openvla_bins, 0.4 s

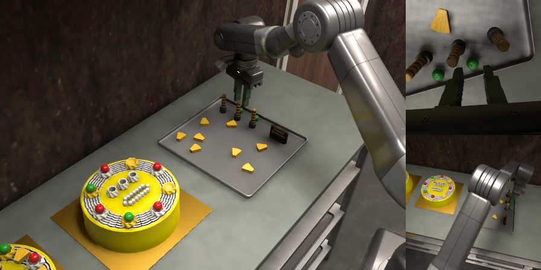R 116 -106 1319, -3 77 63, -60 -52 61, 25. Base. Camera 813, 3 -77 -64

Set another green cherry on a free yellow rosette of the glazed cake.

128 129 128 130 128 128 59 128 128 128
